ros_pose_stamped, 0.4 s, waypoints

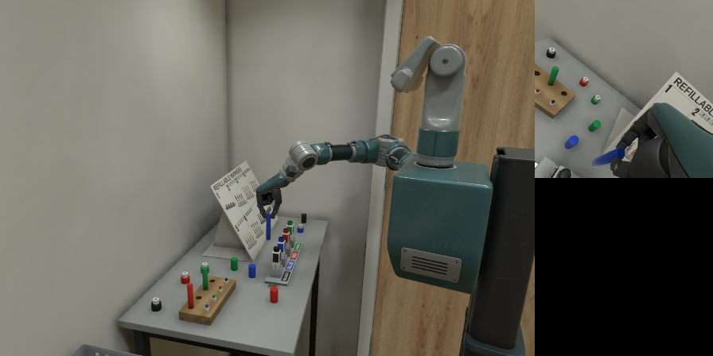R 527 -173 200, 0 -1 -100, 97 25 0, 4, tips 15 32 124, 16 57 126, 7 45 63, -10 42 57, -22 42 51. Base. Camera 1 799 617, 46 -85 -26, -88 -48 1
pose: {position: {x: 0.5271, y: -0.1730, z: 0.2002}, orientation: {x: 0.611, y: 0.791, z: -0.002, w: 0.004}}
gripper: {position: 0.0036}
thumb: {thumb_x: 0.0149, thumb_y: 0.0324, thumb_z: 0.1244}
index: {index_x: 0.0159, index_y: 0.0568, index_z: 0.1258}
middle: {middle_x: 0.0067, middle_y: 0.0451, middle_z: 0.0630}
ring: {ring_x: -0.0102, ring_y: 0.0417, ring_z: 0.0566}
little: {little_x: -0.0218, little_y: 0.0417, little_z: 0.0513}
base: {forward: 0.0000, left: 0.0000, turn_left: 0.000}

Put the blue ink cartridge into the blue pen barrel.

pose: {position: {x: 0.5024, y: -0.2196, z: 0.2066}, orientation: {x: 0.611, y: 0.791, z: 0.000, w: -0.005}}
gripper: {position: 0.0000}
thumb: {thumb_x: 0.0167, thumb_y: 0.0472, thumb_z: 0.1199}
index: {index_x: 0.0187, index_y: 0.0429, index_z: 0.1209}
middle: {middle_x: 0.0067, middle_y: 0.0450, middle_z: 0.0628}
ring: {ring_x: -0.0096, ring_y: 0.0408, ring_z: 0.0577}
little: {little_x: -0.0214, little_y: 0.0416, little_z: 0.0512}
base: {forward: -0.0001, left: -0.0005, turn_left: 0.000}
